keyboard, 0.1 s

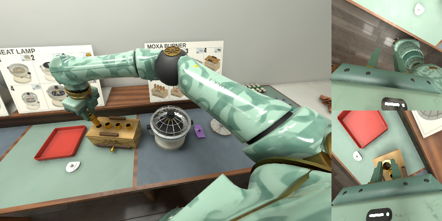R -321 343 316, -25 97 6, 22 0 98, 22. L -462 246 -26, -1 100 -1, 94 2 34, 38. Base. Head -32 45. Camera 506, 0 70 71, 100 0 0

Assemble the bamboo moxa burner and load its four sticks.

R> f4 x22
